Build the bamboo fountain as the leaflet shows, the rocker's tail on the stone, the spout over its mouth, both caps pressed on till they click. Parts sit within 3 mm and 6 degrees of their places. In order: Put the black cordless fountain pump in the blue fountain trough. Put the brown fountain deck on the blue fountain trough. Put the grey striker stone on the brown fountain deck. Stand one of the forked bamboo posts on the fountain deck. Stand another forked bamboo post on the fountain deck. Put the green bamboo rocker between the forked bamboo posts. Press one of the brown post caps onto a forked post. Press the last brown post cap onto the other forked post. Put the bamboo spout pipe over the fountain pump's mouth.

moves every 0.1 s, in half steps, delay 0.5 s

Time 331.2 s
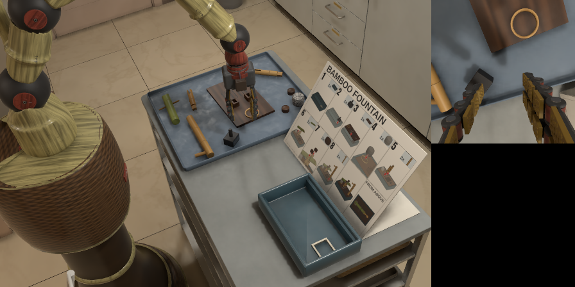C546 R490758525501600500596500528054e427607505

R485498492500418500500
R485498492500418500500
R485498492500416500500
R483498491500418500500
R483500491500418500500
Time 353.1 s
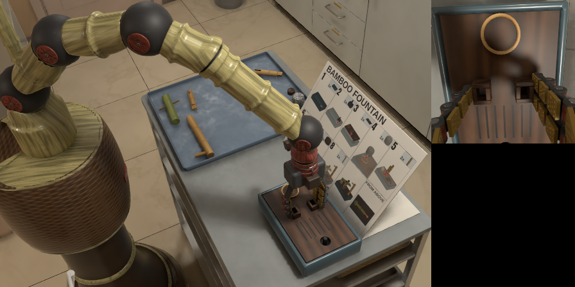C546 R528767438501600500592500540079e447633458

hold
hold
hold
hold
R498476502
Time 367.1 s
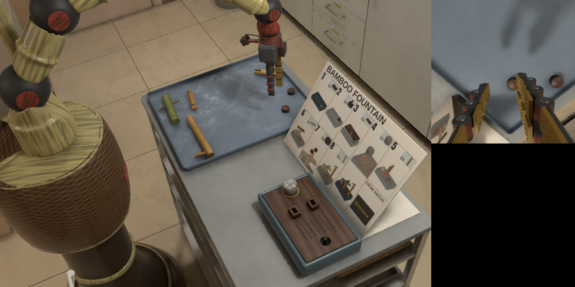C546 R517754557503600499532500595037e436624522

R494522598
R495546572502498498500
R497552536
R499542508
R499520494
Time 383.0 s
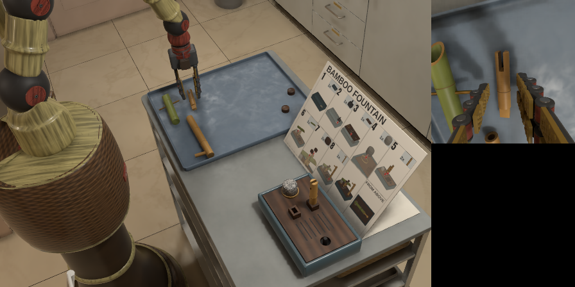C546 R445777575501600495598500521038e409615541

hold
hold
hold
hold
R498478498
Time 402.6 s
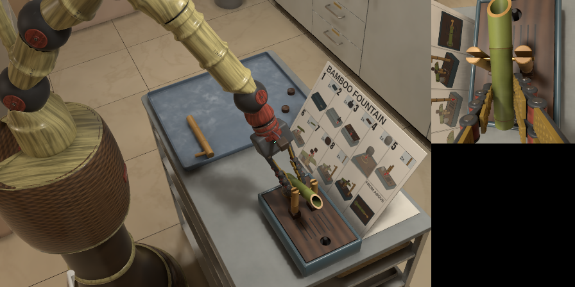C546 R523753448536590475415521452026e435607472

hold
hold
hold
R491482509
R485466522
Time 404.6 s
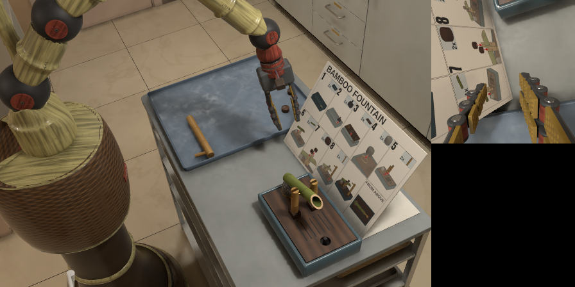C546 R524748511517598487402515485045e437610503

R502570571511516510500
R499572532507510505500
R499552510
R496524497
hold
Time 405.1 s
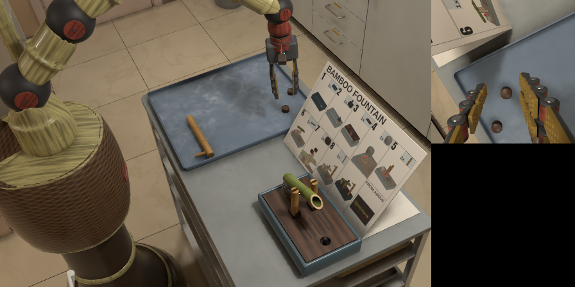C546 R526751546504600496400504506045e443624517

hold
R498498500
R500502498
R501512496
R501526492502500500500
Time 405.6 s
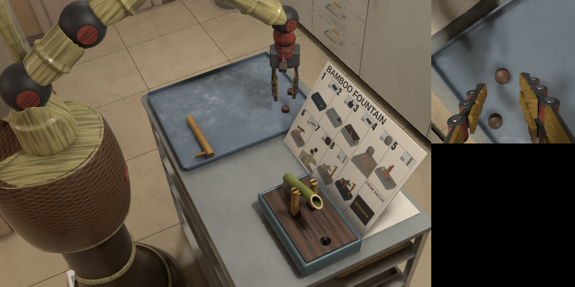C546 R527765552500600500401500512045e447633520

R499542494
R499550496
R496544497
R496528497500500500472
R498510498
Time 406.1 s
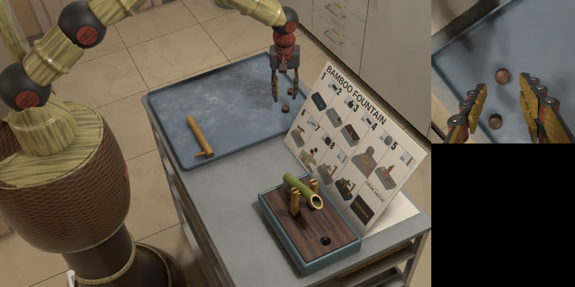C546 R527768552500600500401500512045e448635520

R498502498
hold
hold
hold
hold
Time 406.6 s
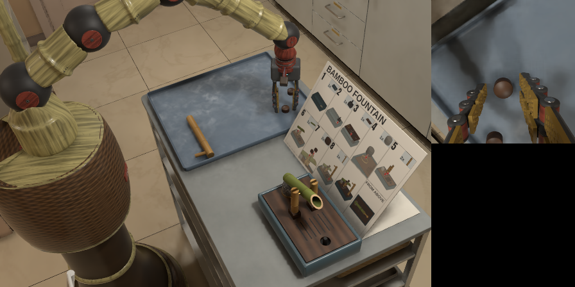C546 R527778552499600500401499512045e451642521

hold
hold
hold
R496496497500500500490
R497496495
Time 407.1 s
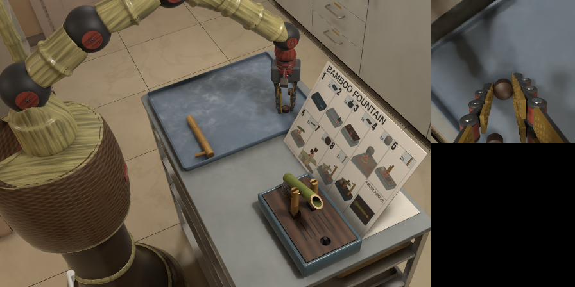C546 R527778552499600500401499512025e451642521

R497494495
hold
hold
hold
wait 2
R498478498
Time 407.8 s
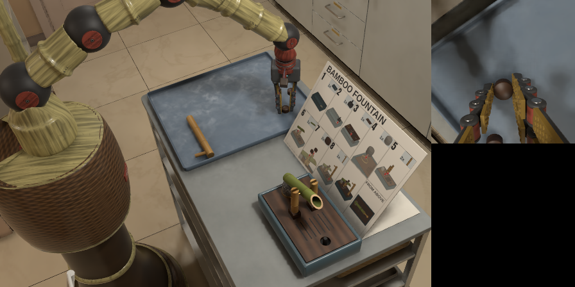C546 R527778552499600500401499512025e451642520

R499458496
R499426494
R498404488500504500500
R499390465500510500500
R501394439500516500500
R505414412500522502500
R506436392500526502500
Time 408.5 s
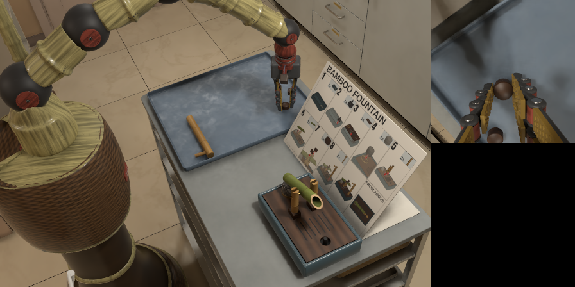C546 R527768551500600500401500512025e449637519

R508458378500526502500
R506470374500526500500
R504476373498526500500
R504476373498526500500
R506476374498526500500
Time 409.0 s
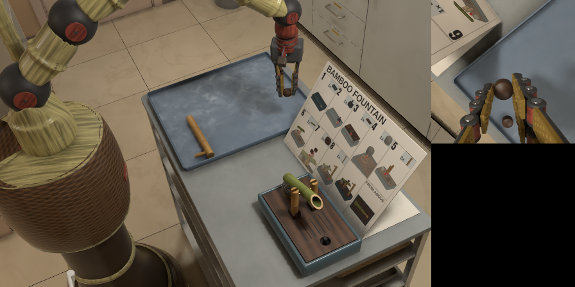C546 R528746531500600501405500530025e443620508

R504478373498526502500
R504478373498526500500
R507476372498526500500
R506476374500524500500
R506476374500524500500
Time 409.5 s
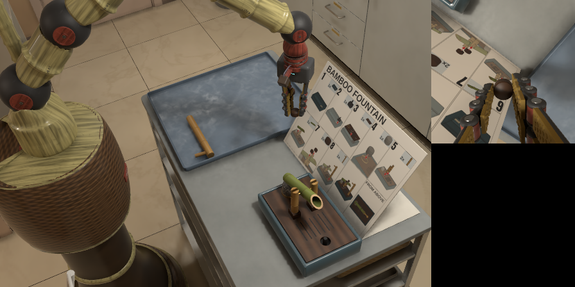C546 R531741498500600501414500551025e442614491

R506476374498526500500
R504478377498524500500
R504484389498518500500
R503494410498512500500
R502512444
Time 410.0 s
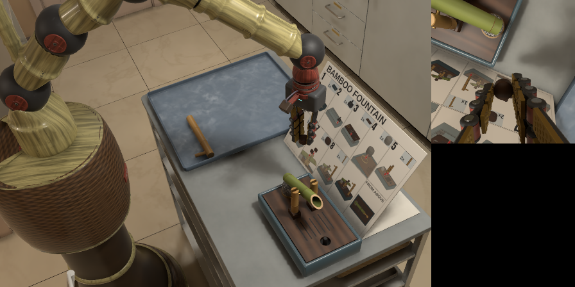C546 R533736468500600501427500568025e442613474

R500522474
R497518495
R498504502
hold
hold
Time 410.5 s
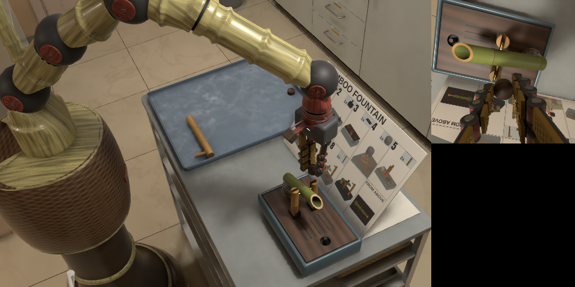C546 R535734442500600501438499578025e443617462

hold
hold
R497498504
R497498506
R497496506
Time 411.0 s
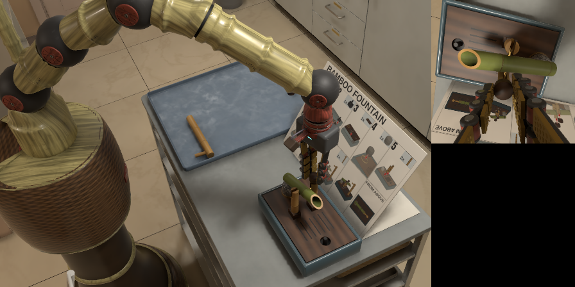C546 R535737441500600500437500578025e443618461

hold
hold
hold
R496498501500502500500
R496502501
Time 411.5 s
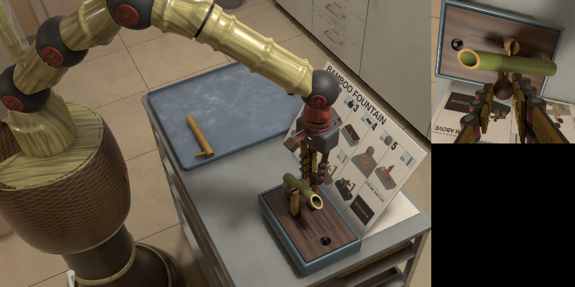C546 R535737441500600500437500578025e443618461

R496504501500500502500
R498504502
R498504502
R498504502
R498506502
R498506502
R496508501
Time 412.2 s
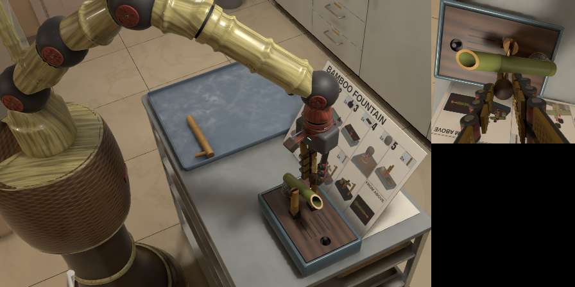C546 R535738441499600500438499578025e444619461

R496508501
R496506501
hold
hold
R497502504500500500514
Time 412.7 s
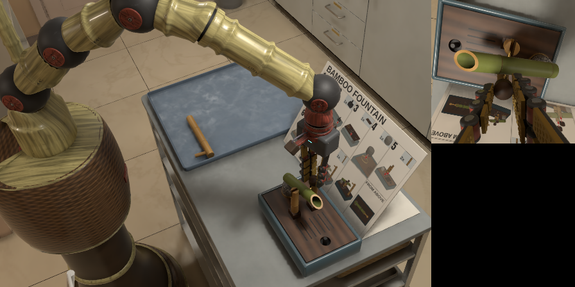C546 R535741441499600500438500578025e445621461

R497498504
hold
hold
R496496501
hold
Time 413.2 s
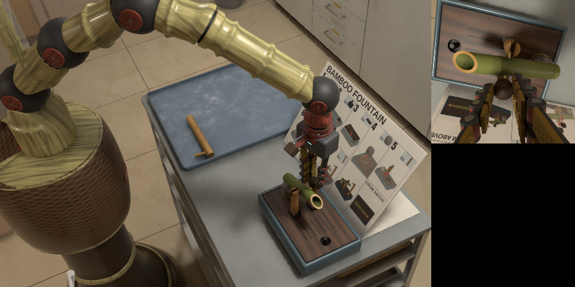C546 R535741441500600500438500578025e445621461

hold
hold
hold
R497478506
R498462516
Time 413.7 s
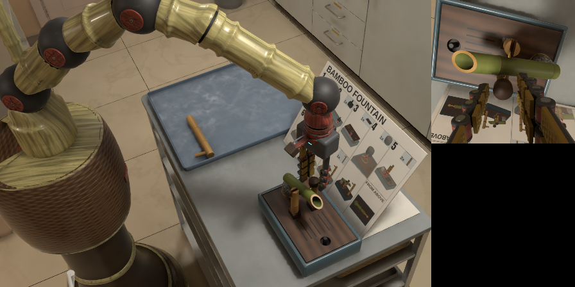C546 R535742441499600500438500578039e445621461

R499458550
R495470588
R497484619
R497492631
R497496633
R497496631500502500506
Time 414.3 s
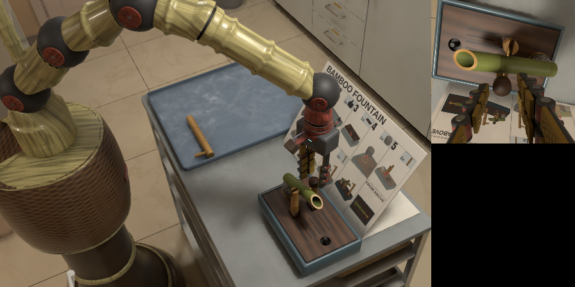C546 R535737443500600500438500578039e443617463

R497494631
R495496633
R497496631
R497498631
R497498629
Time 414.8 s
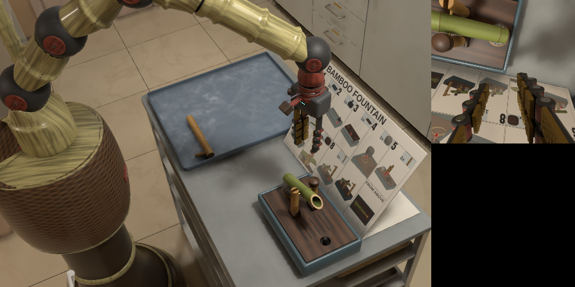C546 R535735478500600499438500579039e442614480

R495498629
R497496629
R495496629
R497496629
R497498627
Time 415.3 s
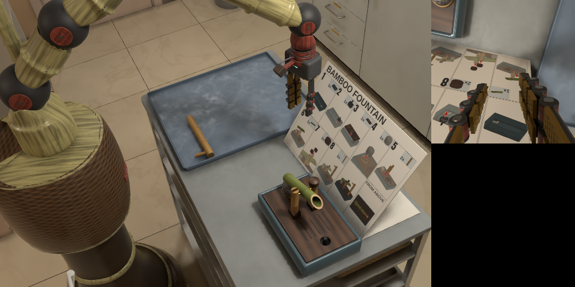C546 R534735510500600499438501579045e442616497

R497508627
R496522621
R497554605
R496584580
R495604546
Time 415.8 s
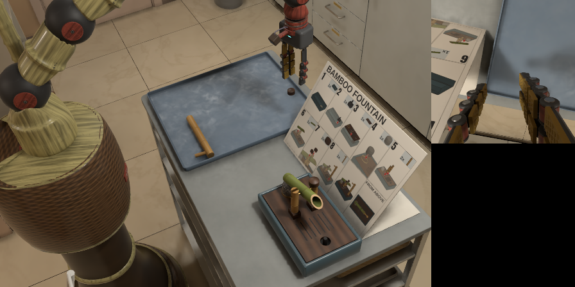C546 R533735545499600499438501579045e443623515

R497602518
R498578502
R497552495
R497524495
hold
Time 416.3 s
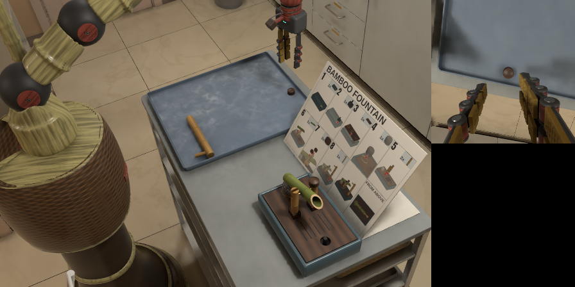C546 R533752574499600499438500579045e447641529

hold
hold
hold
hold
R499494496
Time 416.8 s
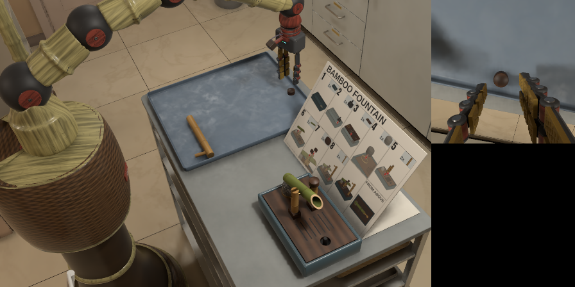C546 R533765574500600500438500579045e449648531

R497494492
hold
hold
hold
R497510495
R497526493
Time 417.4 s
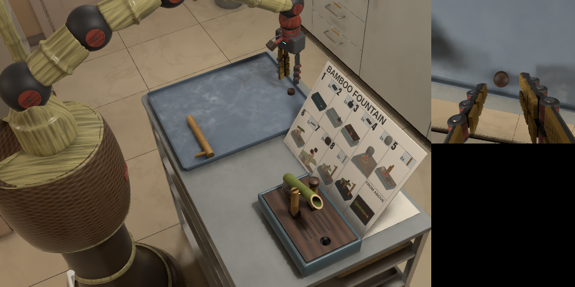C546 R533765574500600500438500579045e449648530

R495544493
R497548495
R497544495500502498500
R498526498500502498472
R496510497
R496502497
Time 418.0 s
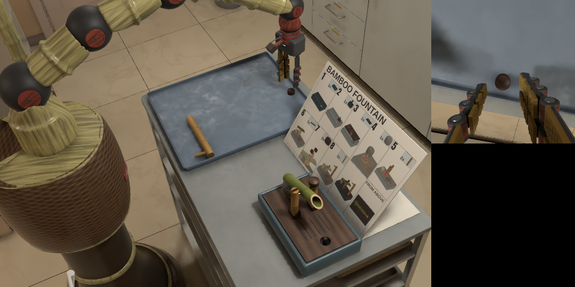C546 R533770573500600500438500579045e450651530

hold
hold
hold
hold
hold
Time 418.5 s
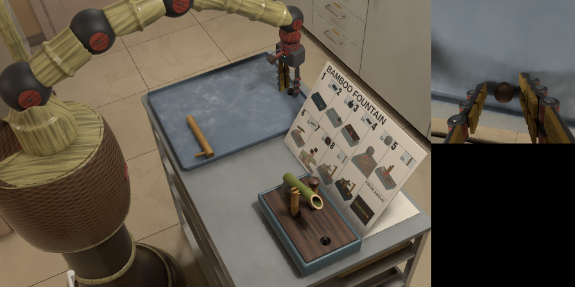C546 R533778573500600500439500579045e451656531

hold
hold
R496478497
R497454495
R498420488
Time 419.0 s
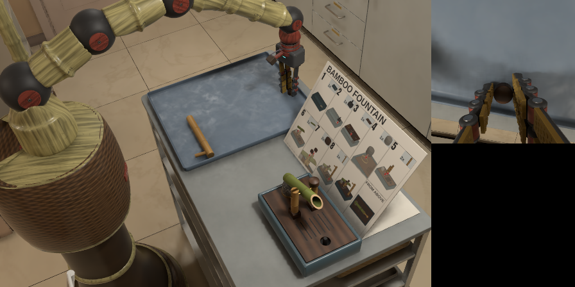C546 R533778573500600500439500579026e451656531

R494402469500502500500
R491402436502506500500
R488418403500510502500
R487444379500514502500
R487464369500516502500
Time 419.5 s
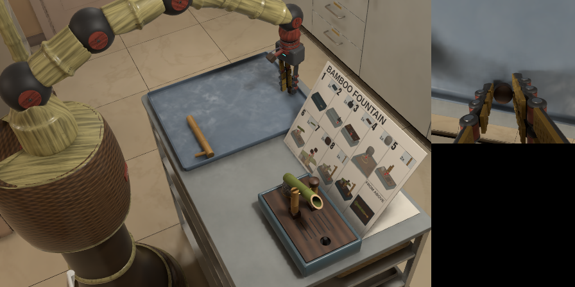C546 R533772573500600500439500579026e449649530

R485474366498516502500
R485472368498514502500
R485472368498514502500
R483472366498514502500
R484472364498514500500
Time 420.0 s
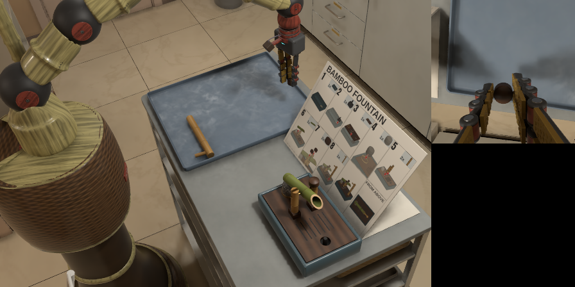C546 R531752551501600501446500584026e445628515

R485472366498514500500
R485474366498516502500
R487474367498516502500
R487472367498514500500
R485472368498514500500
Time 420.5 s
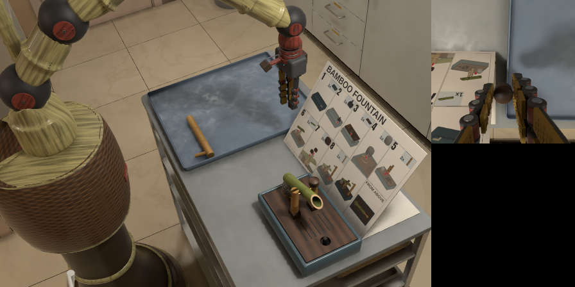C546 R527745513501600500458500591026e441616497

R485472368500514500500
R485474368500516502500
R487472367498514500500
R487474371498514500500
R485480383498510500500
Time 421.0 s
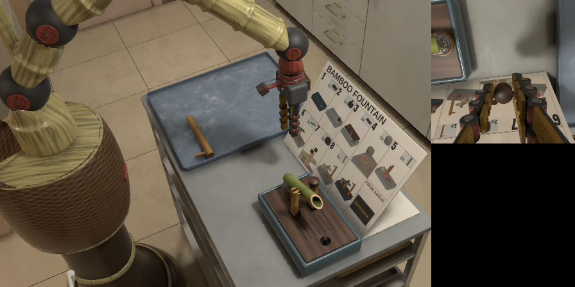C546 R525740482501600500470500595026e437610480

R487488399498506500500
R492506434
R494522469498502502500
R497522495
R499506504498500500500
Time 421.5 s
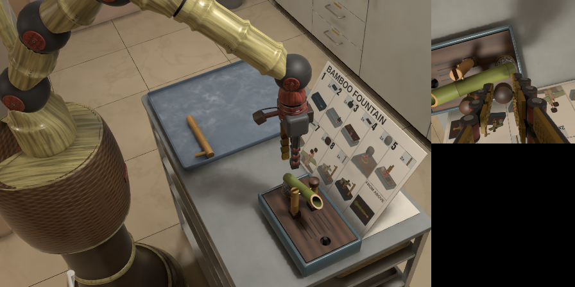C546 R521733444500600500483500599026e434608463

R497494504
hold
hold
hold
R499498504
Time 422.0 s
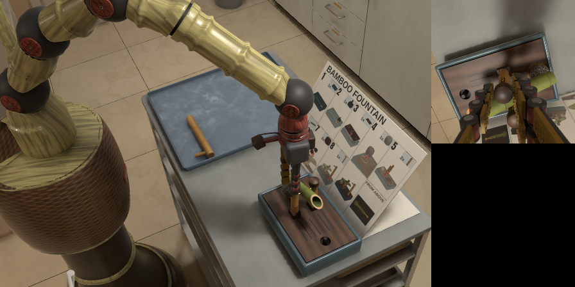C546 R521737435500600499485501599026e435611459

R499498508
hold
hold
hold
hold
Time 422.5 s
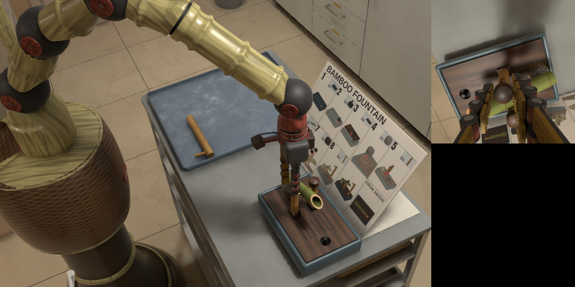C546 R521737435500600499485501599026e435611459

hold
R498500500
R498502500500502500500
R498502500
R498502502
R496504501
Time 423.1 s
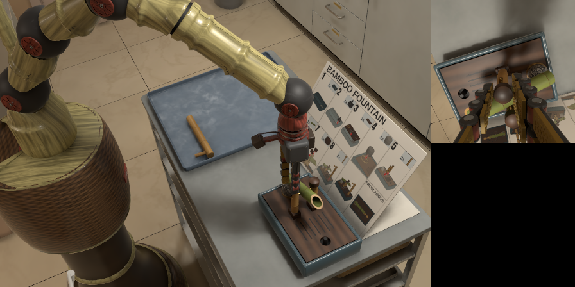C546 R521737435500600499485501599026e435611459

R495506503
R498508502
R498508502
R498508502
R498506502
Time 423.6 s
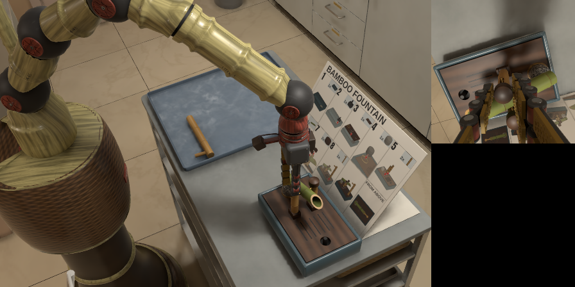C546 R521738435500600499485500599026e435612459

R495504503
R496504501498500500500
hold
hold
R496500501500500500513
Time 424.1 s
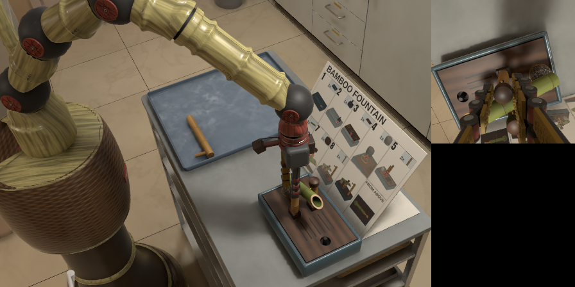C546 R521741435500600499485501599026e436613458

R496498501
hold
hold
hold
hold
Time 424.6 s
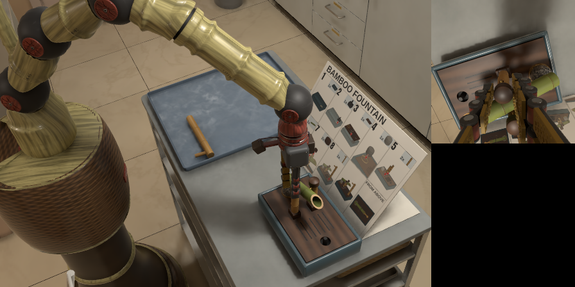C546 R521741435500600499485501599026e436613458

hold
hold
hold
hold
R495478505
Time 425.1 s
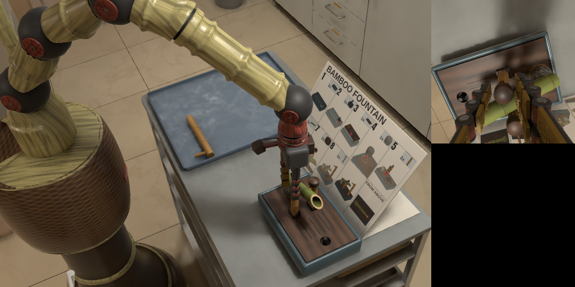C546 R521741435500600499485501599039e436613458

R490462515500498500500
R470458542500492500500
R447470573500484502500
R431482597500468500500
R425492608502454500500
R421496610502446502500
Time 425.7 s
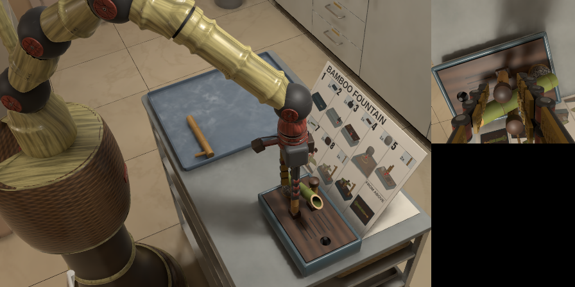C546 R519737437500600499484501599039e434610459

R423498608502444502503
R423498610504444503500
R421498610504444503500
R421496610504444501500
R421496610504444501500
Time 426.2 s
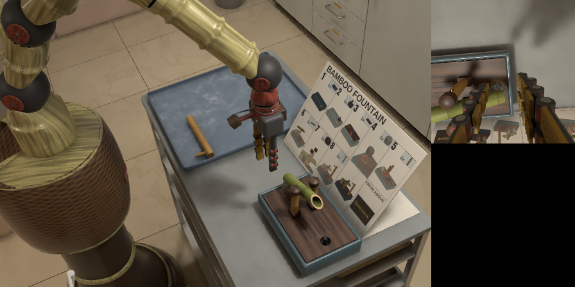C546 R501734463500600499450501587039e422598472

R421496608504444501500
R423498608506444501500
R423498608506444503500
R423500608504442503500
R424508606504444501500
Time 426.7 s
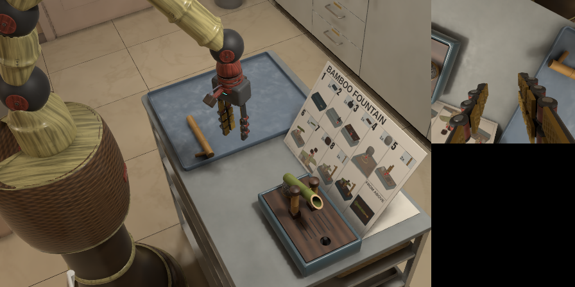C546 R482734489500600500417500556042e410590484

R426522602506444499500
R435554587506444501500
R452582568506446501500
R470602540506454501500
R485604518504466499500
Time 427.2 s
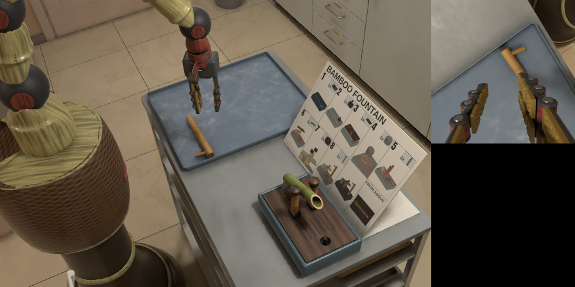C546 R462735517499600501400499507042e399586496

R493582503504480499500
R496554499
R498524498502498498500
R498508498
hold
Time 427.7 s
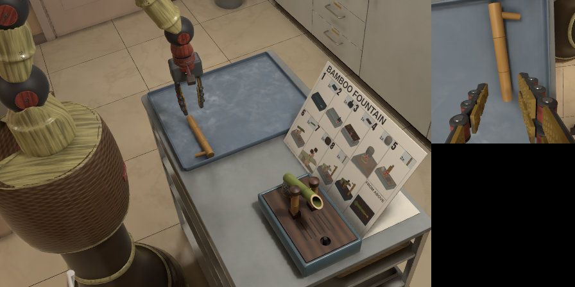C546 R451759533498600503407499463042e408596508

hold
hold
hold
R499496496
R499496494
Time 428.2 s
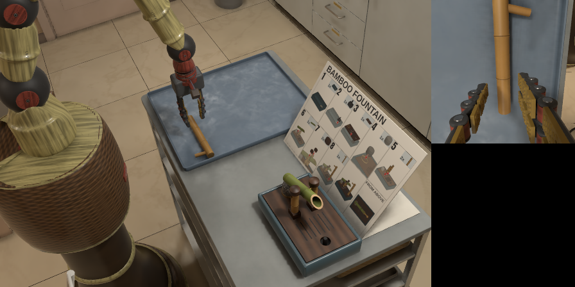C546 R451765533498600504408500461042e412601510

hold
hold
hold
R501512496
R501526494
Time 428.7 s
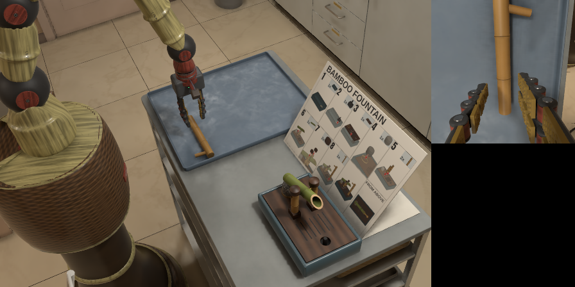C546 R451765533498600505408500461042e412601510

R499544494502502502500
R499550496
R496544497
R496528497500500498472
R498512498
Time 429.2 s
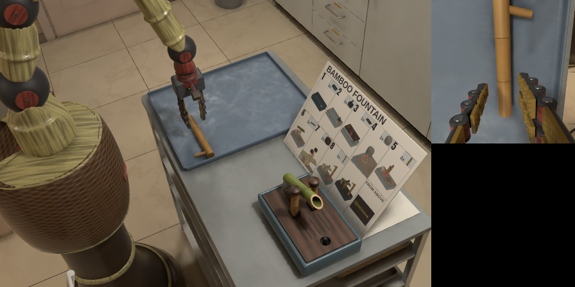C546 R451769532498600505408500461042e415603511

R496504497
hold
hold
hold
hold
